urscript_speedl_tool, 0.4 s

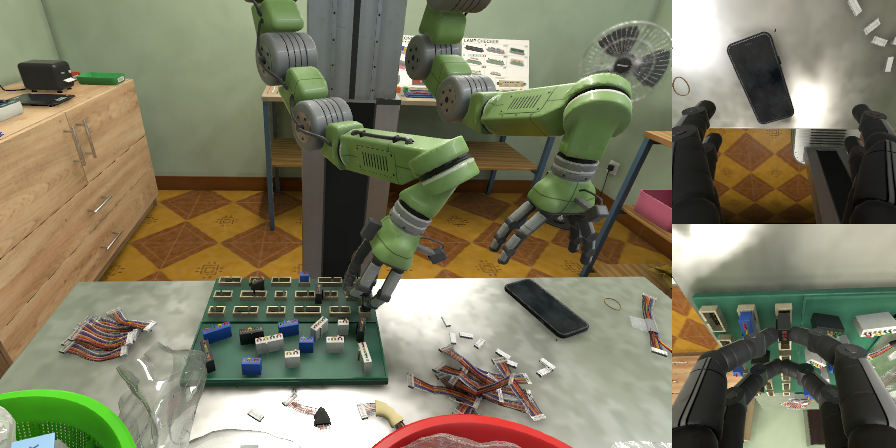R 57 427 489, -41 91 -2, 4 0 -100, 8, tips 18 -12 146, 18 12 146, -18 2 145, -18 -7 146. L 380 373 550, 0 100 0, -100 0 -5, 126, tips 18 74 147, 18 -74 147, -18 -74 147, -18 74 147. Base. Camera 490, 2 51 86, 100 -4 0

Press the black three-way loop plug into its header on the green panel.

speedl(in_tool([0.004, 0.000, 0.009, 0.00, -0.05, 0.03]), a=5) # right
rq_move(255) # right
set_thumb([0.000, 0.000, 0.000]) # right
set_index([0.000, 0.000, 0.000]) # right
set_middle([0.000, 0.000, 0.000]) # right
set_ring([0.000, 0.000, 0.000]) # right
speedl(in_tool([0.000, 0.000, 0.000, 0.00, 0.00, 0.00]), a=5) # left
rq_move(0) # left
set_thumb([0.000, 0.000, 0.000]) # left
set_index([0.000, 0.000, 0.000]) # left
set_middle([0.000, 0.000, 0.000]) # left
set_ring([0.000, 0.000, 0.000]) # left
set_base([0.000, 0.000, 0.000])
